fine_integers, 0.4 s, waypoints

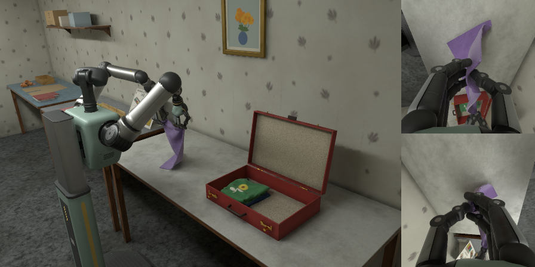R 532 -121 306, 23 9 -97, -96 17 -21, 0, tips 0 -5 143, 23 2 145, 0 13 149, -23 1 145. L 504 63 293, 18 -9 -98, 98 -9 19, 4, tips 0 13 143, 23 -2 144, 0 -8 147, -23 -2 145. Base. Camera -530 -1569 949, 59 72 -36, 76 -65 -6
53153,-12141,30636,-18781,22159,-1225,43,0,-498,14299,2303,168,14472,0,1315,14865,-2303,138,14465,50380,6270,29323,21800,19832,1120,350,0,1286,14312,2303,-186,14418,0,-834,14691,-2303,-218,14461,0,0,0

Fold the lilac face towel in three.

49158,-10392,35294,-20278,20896,-1447,19,0,124,14039,2303,237,14474,0,170,14401,-2303,130,14466,47920,8293,33994,22343,19075,1464,0,0,591,14112,2303,-125,14407,0,-118,14427,-2303,-200,14476,0,1,-1
